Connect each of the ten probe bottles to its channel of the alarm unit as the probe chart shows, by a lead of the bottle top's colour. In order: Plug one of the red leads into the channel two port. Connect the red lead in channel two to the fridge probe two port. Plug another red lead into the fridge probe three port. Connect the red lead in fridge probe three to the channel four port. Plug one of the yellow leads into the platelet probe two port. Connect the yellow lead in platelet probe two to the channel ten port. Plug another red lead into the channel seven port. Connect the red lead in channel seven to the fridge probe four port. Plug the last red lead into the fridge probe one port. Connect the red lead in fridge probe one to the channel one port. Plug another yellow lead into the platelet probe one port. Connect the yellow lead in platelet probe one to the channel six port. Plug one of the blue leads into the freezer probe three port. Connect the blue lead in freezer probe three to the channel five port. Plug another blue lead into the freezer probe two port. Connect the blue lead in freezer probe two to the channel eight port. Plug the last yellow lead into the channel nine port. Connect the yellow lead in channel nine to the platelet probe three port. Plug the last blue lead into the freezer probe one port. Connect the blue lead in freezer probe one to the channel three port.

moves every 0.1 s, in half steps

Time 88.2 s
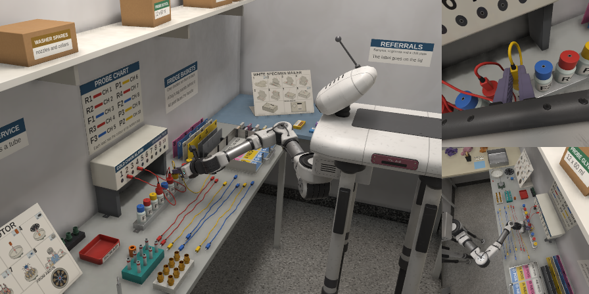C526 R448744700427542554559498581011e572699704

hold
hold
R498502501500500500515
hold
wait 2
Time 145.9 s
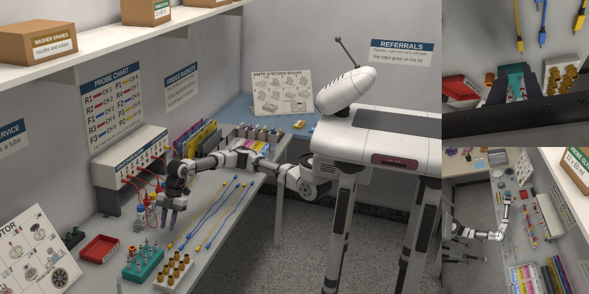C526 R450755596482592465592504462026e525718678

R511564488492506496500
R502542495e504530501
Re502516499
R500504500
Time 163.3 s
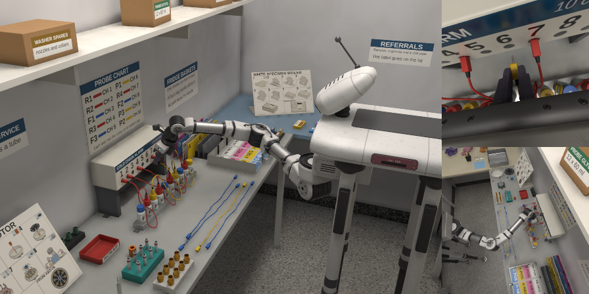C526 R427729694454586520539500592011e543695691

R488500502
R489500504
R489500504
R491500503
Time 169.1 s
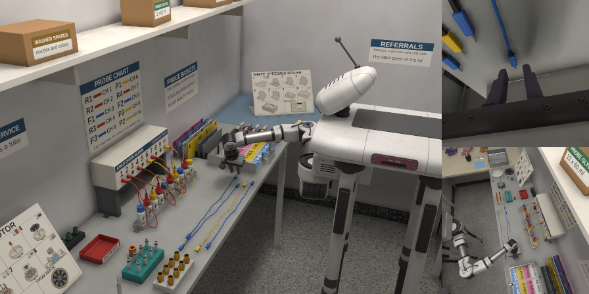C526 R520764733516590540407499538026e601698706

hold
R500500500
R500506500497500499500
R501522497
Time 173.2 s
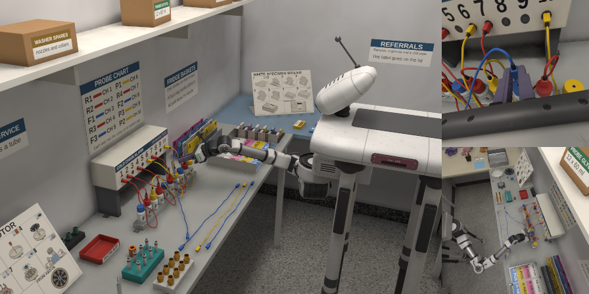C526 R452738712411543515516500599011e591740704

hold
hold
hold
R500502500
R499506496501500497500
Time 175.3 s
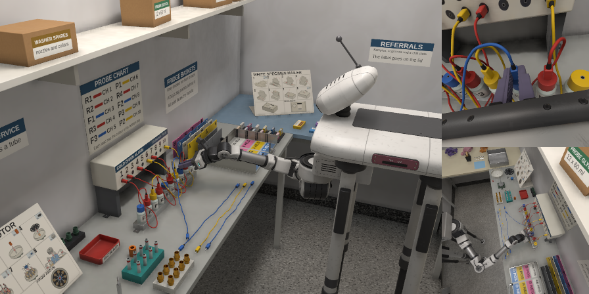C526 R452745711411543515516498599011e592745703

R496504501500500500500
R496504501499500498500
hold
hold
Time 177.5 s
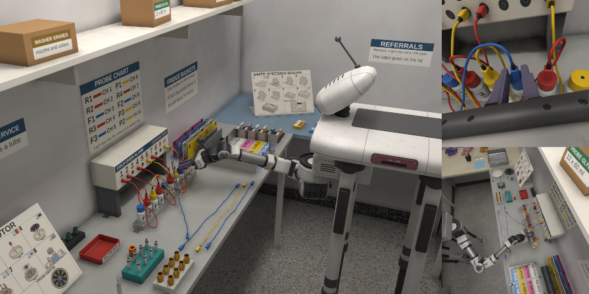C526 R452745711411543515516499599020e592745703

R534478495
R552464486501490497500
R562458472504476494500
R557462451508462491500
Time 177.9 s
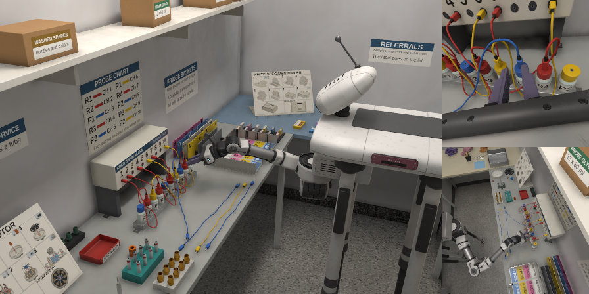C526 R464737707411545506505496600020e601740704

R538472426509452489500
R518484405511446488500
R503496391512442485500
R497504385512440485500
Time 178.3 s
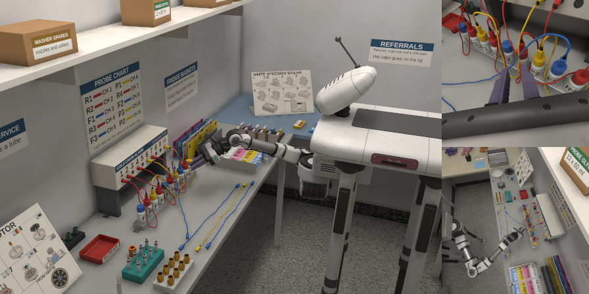C526 R467734689418553480471490595020e601733705

R492508384512438485500
R490512385512440485500
R490514385512440485500
R493518386510440486500
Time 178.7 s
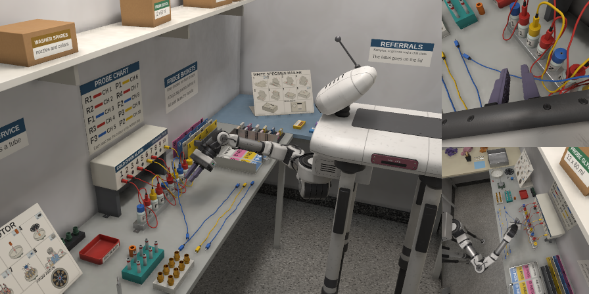C526 R465737661443565450427489567020e585729706

R495522387510440486500
R499528391512440485500
R501534392512442485500
R502542394513442487500
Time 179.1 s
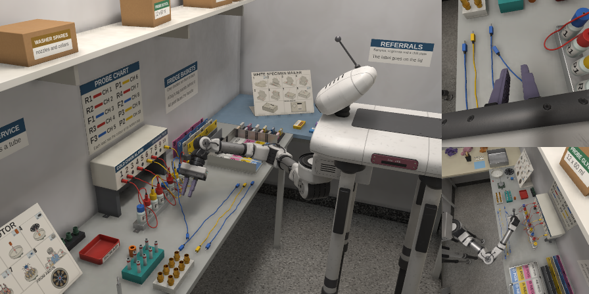C526 R465743637476574437404494529020e564726703

R506550399513442487500
R506562413511450488500
R506574432506466492500
R506572456502482495500
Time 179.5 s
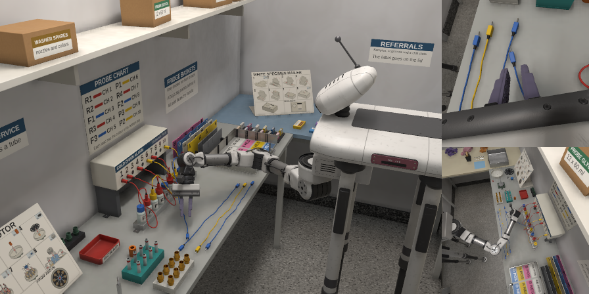C526 R466757620503579439400500496020e546727694

R503558478
R500538494
hold
hold
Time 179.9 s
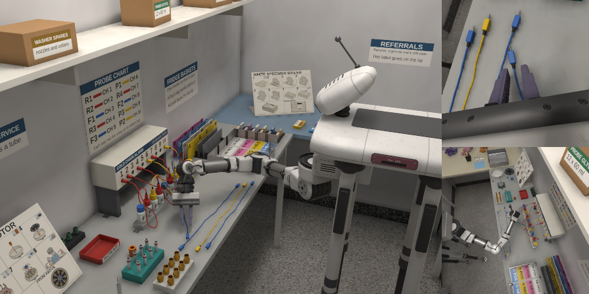C526 R467764619504579439400501495020e545731693

hold
R500500500
R501502497500500500496
R504504482
R505510465501500502500
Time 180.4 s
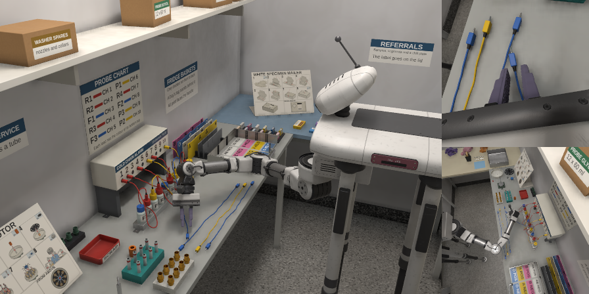C526 R467764616503579439400501495020e545731693

R505516460
R505520466500498500500
R504522480
R501520491
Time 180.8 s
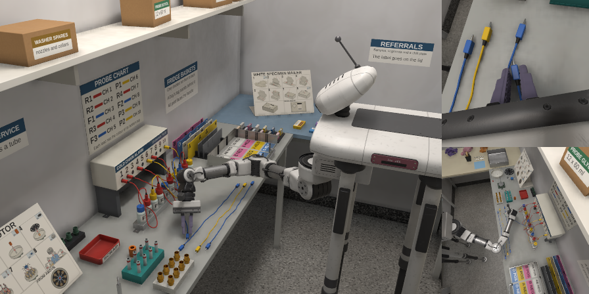C526 R468769610504579439400500494016e543733691

R501512497
hold
R500500500
hold
R500500500500500500484
hold
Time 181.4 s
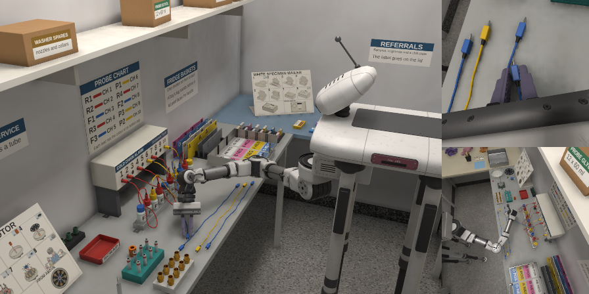C526 R468770610504579439400500494016e543734691

hold
hold
R498494501
R496470508500502500500
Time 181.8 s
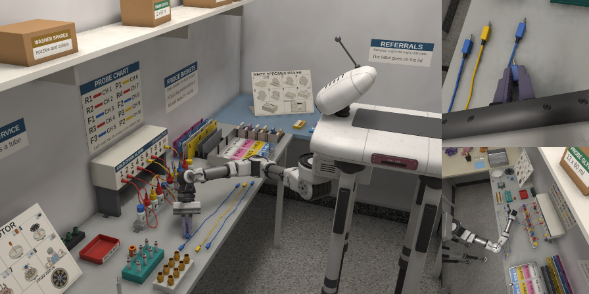C526 R468769610504579439400500494011e543734691

R495444516500508500500
R489424529500528500500
R480416541500548500500
R476418546500558500500
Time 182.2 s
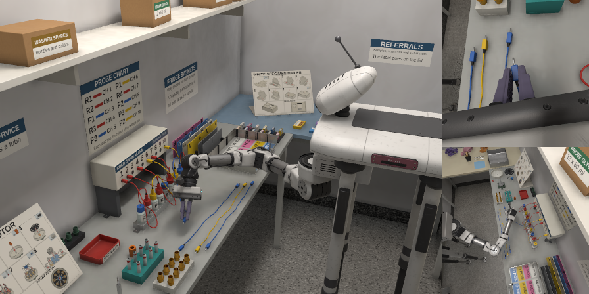C526 R465752617488580441402500520011e547726695

R471424550500560500500
R468430555500562500500e537452521
R465434558498562501500
R462436562499562503500
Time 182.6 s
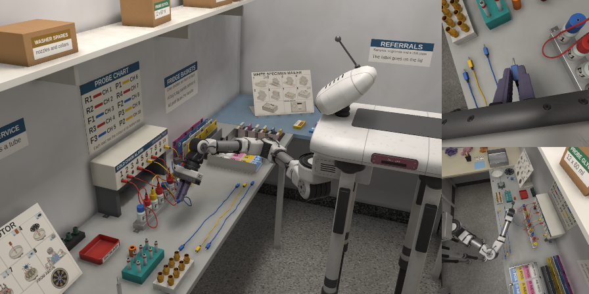C526 R457737629463579452421500561011e555715700

R461440564501560502500
R461444566500560500500
R460448569500562500500
R458452569500562500500
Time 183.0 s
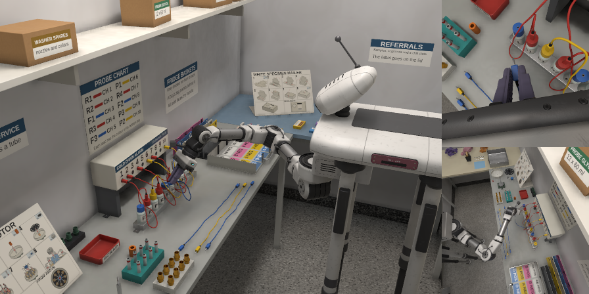C526 R449725644445579474456500590011e559701701

R459454571500562500500
R458460576500562500500
R457466578500562500500
R456474581503562501500
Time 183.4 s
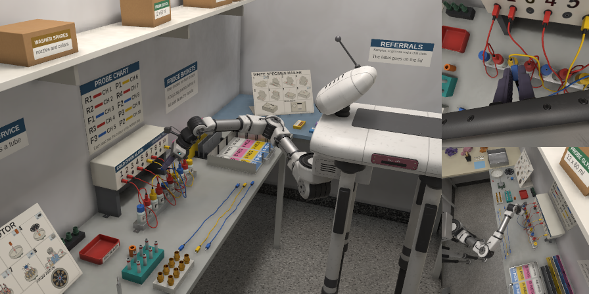C526 R440717660439579501501500600011e558688697

R456482581503560501500
R458498582500554500500
R459516577500546500500
R461542566500528500500
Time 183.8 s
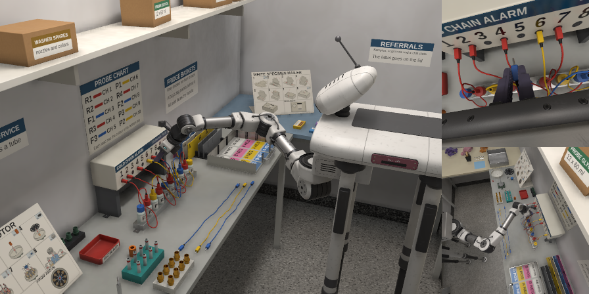C526 R432716676442579522535500594011e551683691

R464558550
R469556534
R472542518
R484522508
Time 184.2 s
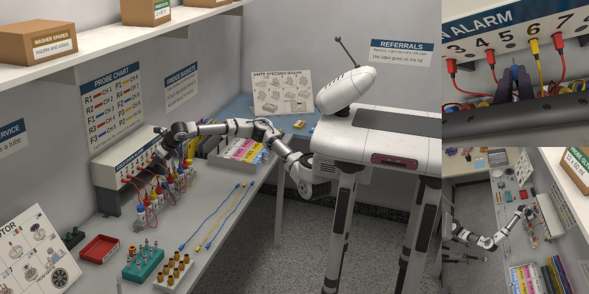C526 R425727684443579524539499592011e546689691

hold
hold
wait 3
R496500501
R491500503
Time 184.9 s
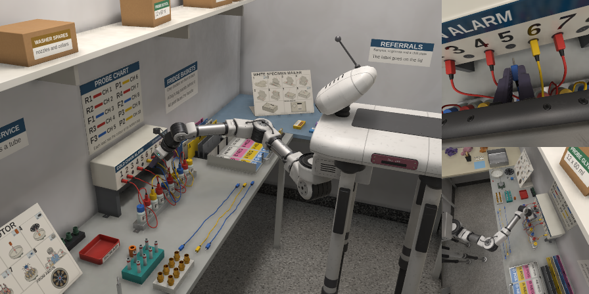C526 R424728684443579524539499592011e545689691

R489502504
R489502504
R489500504503502501500
R489500504
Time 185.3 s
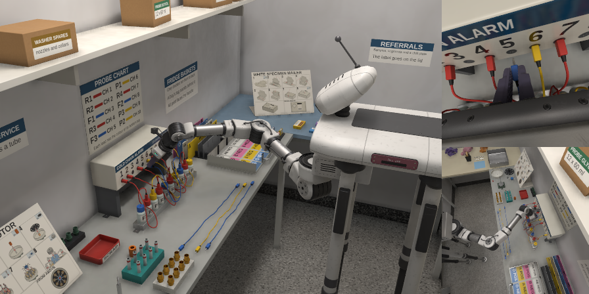C526 R422728685443579525539499592011e543690689

R491500503
R491500503
R489500506
R489500504
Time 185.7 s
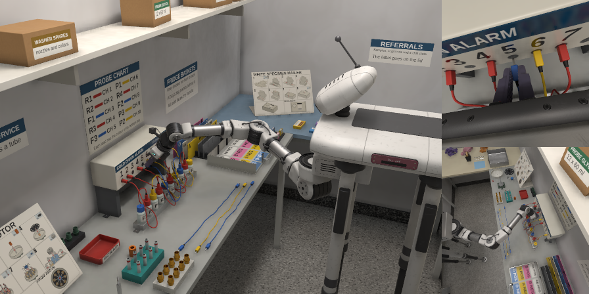C526 R420728686443578526539499592011e541690688

R489500504
R489500504
R487500505
R486502507
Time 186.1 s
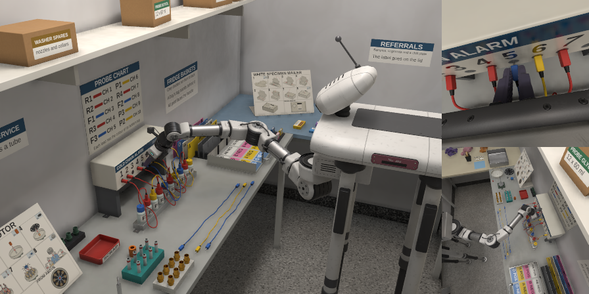C526 R418728686444579526539498592011e539691687

R487502505
R483502506
R480502509
R480502509
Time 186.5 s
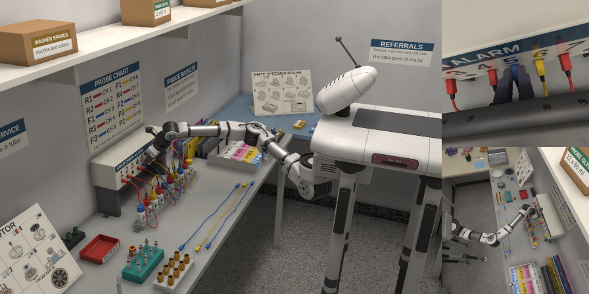C526 R416728687444579525539498592011e538691686

R480502509
R498504501500500500500
R498502501501500504500
hold
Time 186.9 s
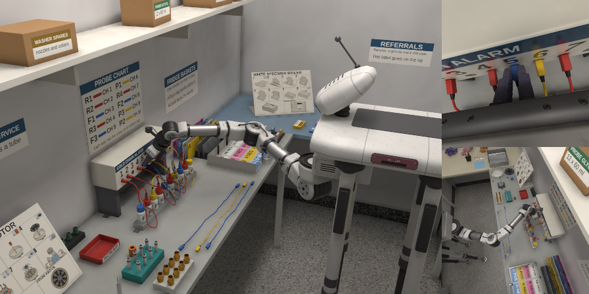C526 R416728687444579525539498592011e538691686

R496502501
hold
hold
R500502500500500500500
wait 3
R500502500500500500512
hold
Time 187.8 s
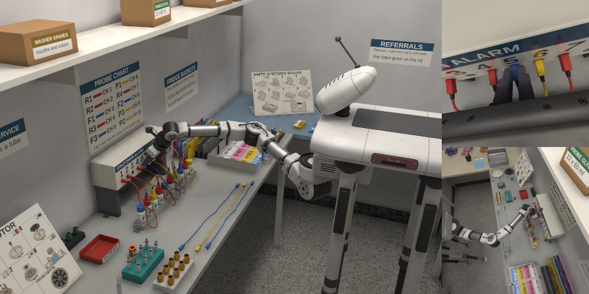C526 R416728687444579525539498592011e538691686

hold
hold
R500498500
R507484496
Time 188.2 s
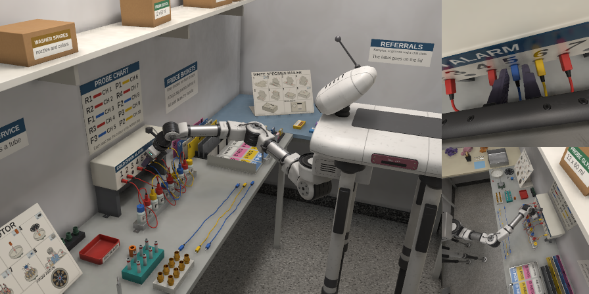C526 R416728687444579525539498592023e538691686

R518464492501498502500
R537444490501494497500
R556432491503486490500
R576440499508476480500
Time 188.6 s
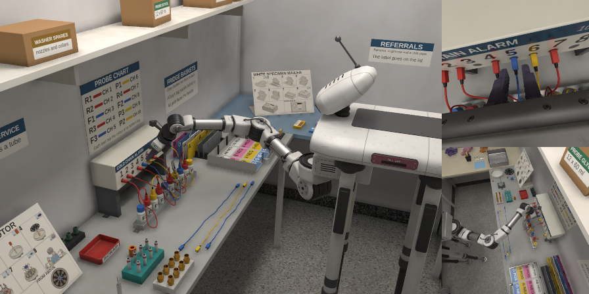C526 R424717685445580523534496594023e544685688

R595460512511468471500
R607480523512462466500e560488528
R617494532513458464500e558512535
R619508540513456464500
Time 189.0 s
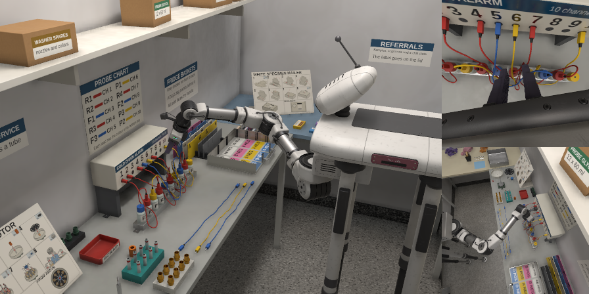C526 R446712689459589518506483598023e557682694

R619518540512456462500
R619526540514458461500
R619532538514458461500
R617542538512456462500
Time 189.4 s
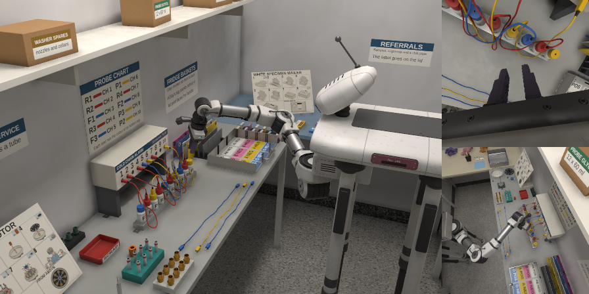C526 R471717697478596518470476592023e571682699

R614550537512456462500
R610558537514456461500
R606564533514458461500
R601572529512458462500e554500505
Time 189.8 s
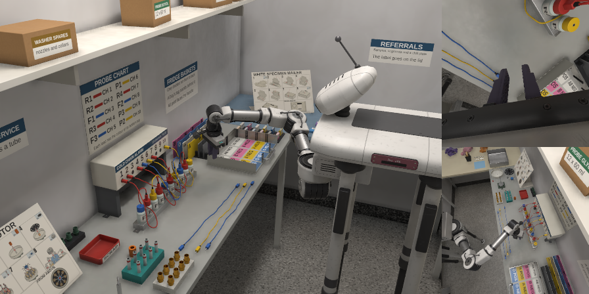C526 R492727704496597523440479577023e585684702

R596580527513458464500
R587588525513458464500
R579594522514460466500
R563592517510470473500
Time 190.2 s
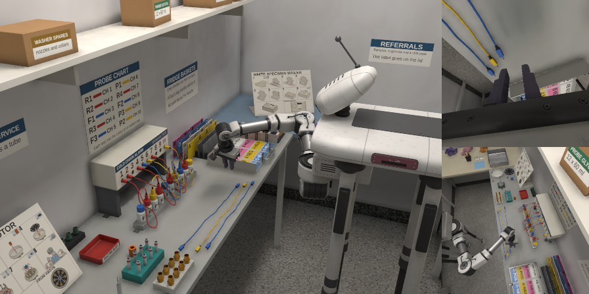C526 R514747710515592535413495550023e595686703

R546586510504486486500
R525572506501496496500
R512554504
R504532501
